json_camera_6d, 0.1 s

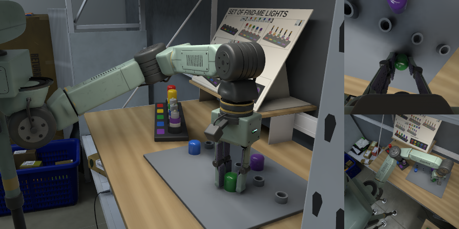R 125 134 664, 1 94 33, 72 23 -66, 30. Base. Camera 376, -1 -94 -33
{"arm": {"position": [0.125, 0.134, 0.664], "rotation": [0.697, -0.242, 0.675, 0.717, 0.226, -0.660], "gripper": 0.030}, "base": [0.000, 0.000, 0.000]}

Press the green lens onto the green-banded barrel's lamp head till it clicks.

{"arm": {"position": [0.124, 0.132, 0.663], "rotation": [0.697, -0.242, 0.675, 0.717, 0.226, -0.660], "gripper": 0.022}, "base": [0.000, 0.000, 0.000]}
